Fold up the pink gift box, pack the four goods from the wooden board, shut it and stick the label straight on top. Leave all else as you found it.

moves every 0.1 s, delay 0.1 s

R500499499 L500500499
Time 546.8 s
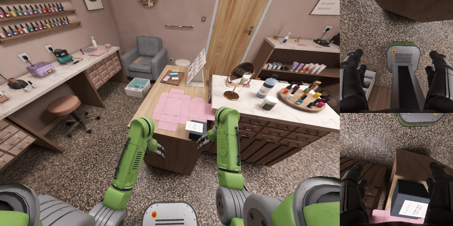C547 R556655330500600500400500499126t518426647i518574647m482574647r482426647e546617258 L469655317500600500600500501126t518574647i518426647m482426647r482574647e447618247

hold
Re500505502
hold
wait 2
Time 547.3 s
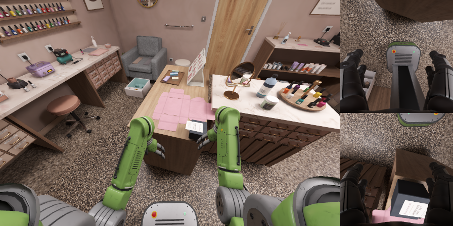C547 R556654330500600500400500499126t518426647i518574647m482574647r482426647e546617259 L469654317500600500600500501126t518574647i518426647m482426647r482574647e447618248

hold
B500501499
B500504497
B500508494
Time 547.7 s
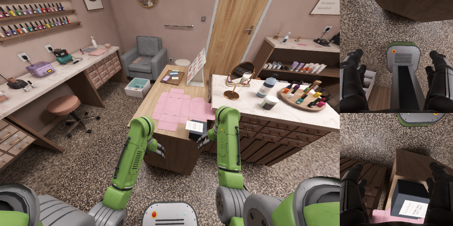C547 R556654330500600500400500499126t518426647i518574647m482574647r482426647e546617259 L468654317500600500600500501126t518574647i518426647m482426647r482574647e447618248

B501513491
B501517487
B501522483
B502526480
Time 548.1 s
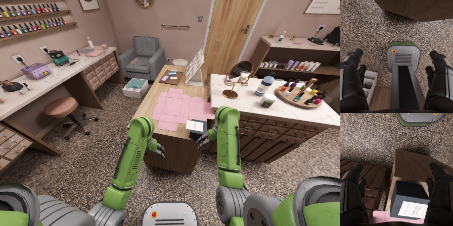C547 R556654330500600500400500499126t518426647i518574647m482574647r482426647e547617259 L468654317500600500600500501126t518574647i518426647m482426647r482574647e448618247

L499499499 B502531477
B502534474
B503538471
B504542468
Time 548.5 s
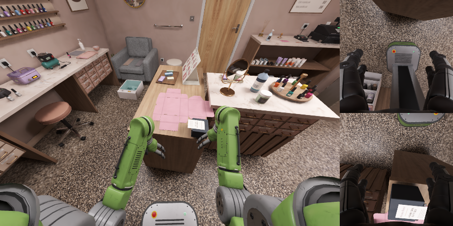C547 R556654331500600500400500499126t518426647i518574647m482574647r482426647e548617259 L469654317500600500600500501126t518574647i518426647m482426647r482574647e449617247

B504546464
B504550462
B504553460
B505555458
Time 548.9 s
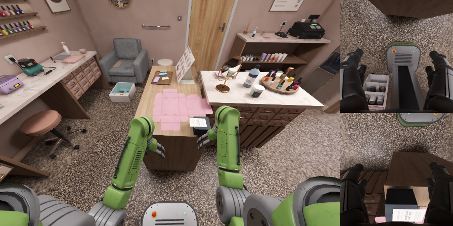C547 R556654331500600500400500499126t518426647i518574647m482574647r482426647e548617259 L468654317500600500600500501126t518574647i518426647m482426647r482574647e449617247

B505558455
R499500500 B505561453
B505564452
B506565451
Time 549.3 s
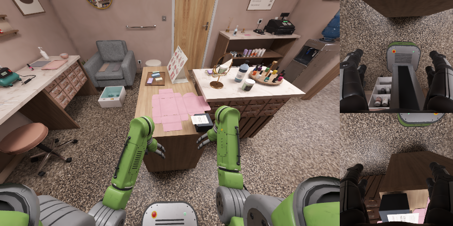C547 R556654331500600500400500499126t518426647i518574647m482574647r482426647e549617260 L468654317500600500600500501126t518574647i518426647m482426647r482574647e450617247

B506567449
B507568448
B507570446
L499500500 B507570446
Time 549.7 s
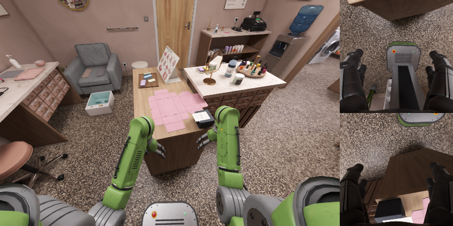C547 R556654331500600500400500499126t518426647i518574647m482574647r482426647e549617260 L469654317500600500600500501126t518574647i518426647m482426647r482574647e450617247

B507571446
B507571446
B507571446
B507571445
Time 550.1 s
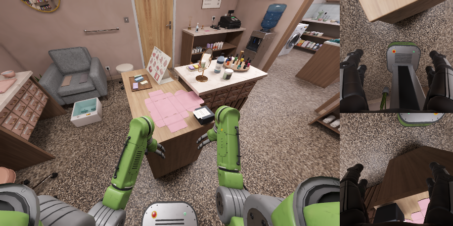C547 R556654331500600500400500499126t518426647i518574647m482574647r482426647e549617260 L469654317500600500600500501126t518574647i518426647m482426647r482574647e451617247

B506571446
B506570447
B506568448
B507567448
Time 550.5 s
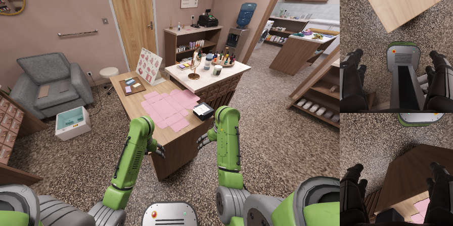C547 R556654331500600500400500499126t518426647i518574647m482574647r482426647e550617260 L469654317500600500600500501126t518574647i518426647m482426647r482574647e451617247

B506565450
B506563452
B505561454
B505558456
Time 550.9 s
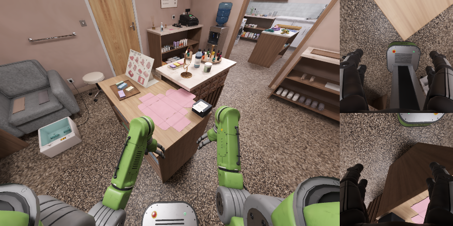C547 R556654331500600500400500499126t518426647i518574647m482574647r482426647e549617260 L469654317500600500600500501126t518574647i518426647m482426647r482574647e450617247

B505556457
B505553460
B504549462
B503546465
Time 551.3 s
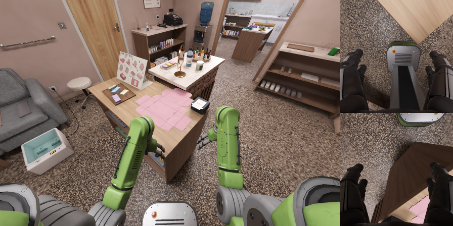C547 R556654331500600500400500499126t518426647i518574647m482574647r482426647e549617260 L469654317500600500600500501126t518574647i518426647m482426647r482574647e450617247

B503542468
B503539470
B503534474
B502531477
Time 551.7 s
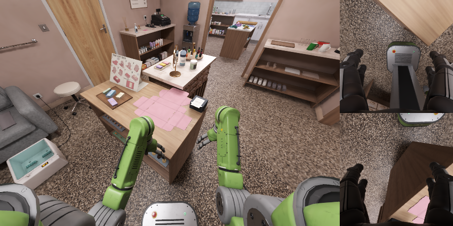C547 R556654331500600500400500499126t518426647i518574647m482574647r482426647e548617259 L469654317500600500600500501126t518574647i518426647m482426647r482574647e449617247

B501526480
B501522483
B501517487
B501513490
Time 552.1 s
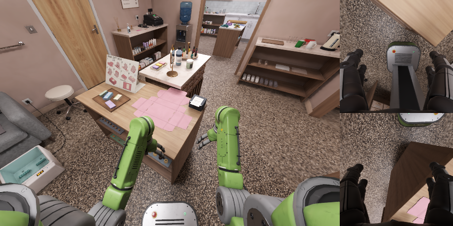C547 R556654331500600500400500499126t518426647i518574647m482574647r482426647e548617259 L469654317500600500600500501126t518574647i518426647m482426647r482574647e449617247

B501508493
hold
B501504498
B503510494
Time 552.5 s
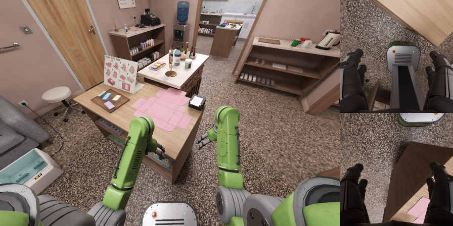C547 R556654330500600500400500499126t518426647i518574647m482574647r482426647e547617259 L469654317500600500600500501126t518574647i518426647m482426647r482574647e448617248

B506519489
B509527484
B512535479
B515542474
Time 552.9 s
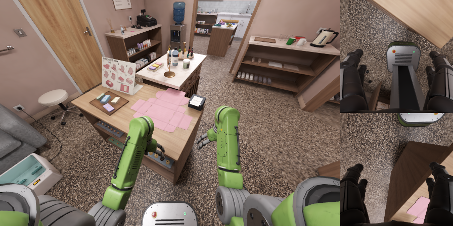C547 R555654331500600500400500499126t518426647i518574647m482574647r482426647e546617259 L468654317500600500600500502126t518574647i518426647m482426647r482574647e447617247

B517549470
B519554467
B521558464
B522561462
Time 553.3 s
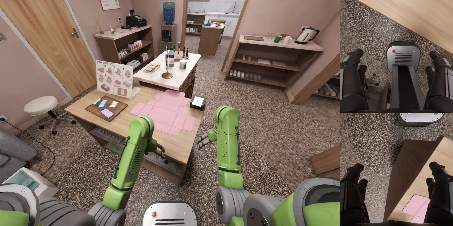C547 R555654331500600500400500499126t518426647i518574647m482574647r482426647e546617259 L468654317500600500600500501126t518574647i518426647m482426647r482574647e447617248

B523564461
B524565460
B524566459
B523565460
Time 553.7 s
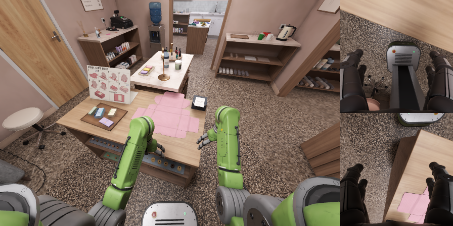C547 R556654331500600500400500499126t518426647i518574647m482574647r482426647e549617259 L469654317500600500600500501126t518574647i518426647m482426647r482574647e450617246

B522563462
B521559464
B520555466
B518551469
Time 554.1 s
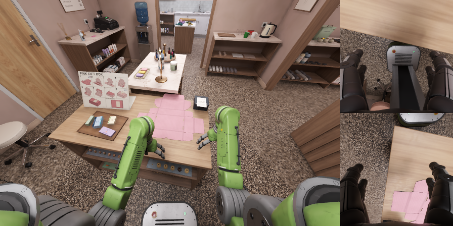C547 R556654331500600500400500499126t518426647i518574647m482574647r482426647e550617259 L469654317500600500600500501126t518574647i518426647m482426647r482574647e451617246

B516544473
B513537477
B511530481
B508522486
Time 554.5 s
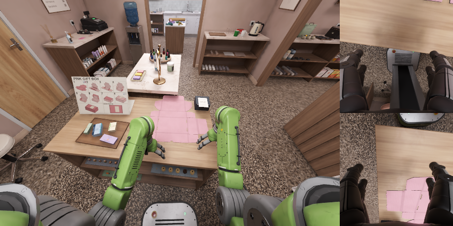C547 R556654330500600500400500499126t518426647i518574647m482574647r482426647e549617258 L469654316500600500600500501126t518574647i518426647m482426647r482574647e450617246

B505514491
hold
hold
hold
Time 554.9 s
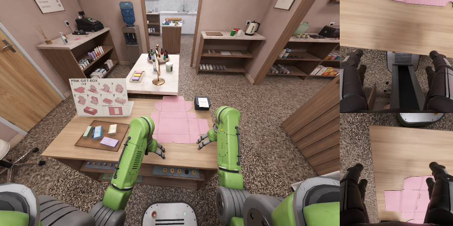C547 R556654330500600500400500499126t518426647i518574647m482574647r482426647e547617258 L469654316500600500600500501126t518574647i518426647m482426647r482574647e448617247

B504500498
B515499494
B528497490
B536495487
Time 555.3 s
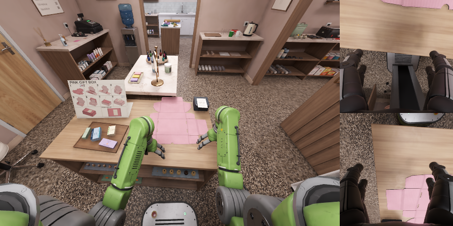C547 R556653332500600501400500499126t518426647i518574647m482574647r482426647e546617260 L469653318500600501600500501126t518574647i518426647m482426647r482574647e447618249

B536494486
B528495489
B513498495
hold
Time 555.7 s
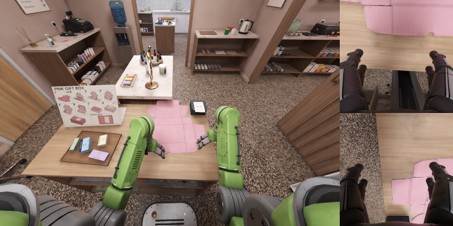C548 R556655329500600499400500499126t518426647i518574647m482574647r482426647e545617254 L468654315500600499600500501126t518574647i518426647m482426647r482574647e446617243

hold
hold
hold
hold
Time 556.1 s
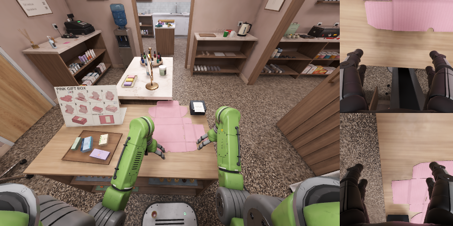C547 R556653331500600501400500499126t518426647i518574647m482574647r482426647e547617260 L469653317500600501600500501126t518574647i518426647m482426647r482574647e447618249

hold
hold
hold
hold
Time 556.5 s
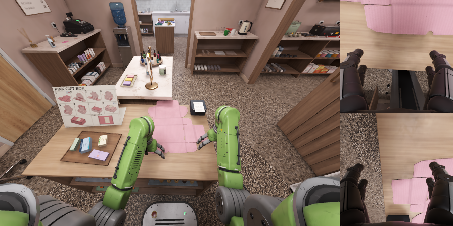C547 R556654330500600500400500499126t518426647i518574647m482574647r482426647e546617258 L468654316500600500600500501126t518574647i518426647m482426647r482574647e447617247

hold
hold
hold
hold
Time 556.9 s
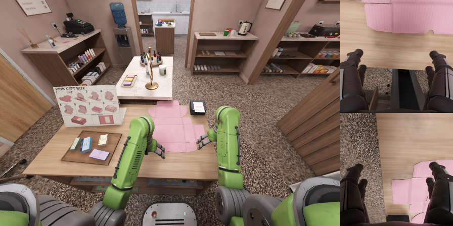C547 R556654331500600500400500499126t518426647i518574647m482574647r482426647e546617259 L469654317500600500600500501126t518574647i518426647m482426647r482574647e447617248

hold
hold
hold
hold
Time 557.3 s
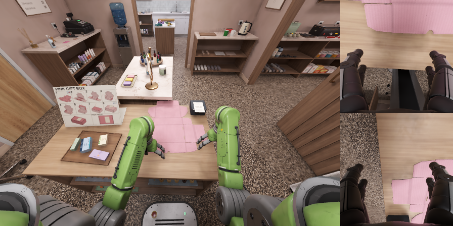C547 R556654331500600500400500499126t518426647i518574647m482574647r482426647e546617259 L469654317500600500600500501126t518574647i518426647m482426647r482574647e447617248

hold
hold
hold
hold
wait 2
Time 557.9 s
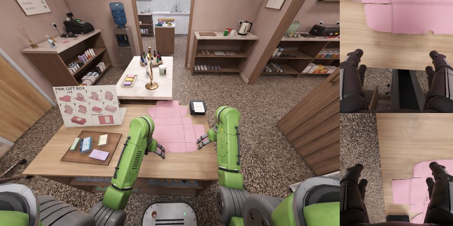C547 R556654330500600500400500499126t518426647i518574647m482574647r482426647e546617259 L469654317500600500600500501126t518574647i518426647m482426647r482574647e447617248

hold
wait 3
R497500500t500502500i500498500m500498500r500502500 L497500500500494500500t500498500i500502500m500502500r500498500
R495501502500500501500t500508500i500492500m500492500r500508500 L494501501500487499500t500492500i500508500m500508500r500492500
R494501502t500512500i500488500m500488500r500512500 L490501503500477499500t500488500i500512500m500512500r500488500
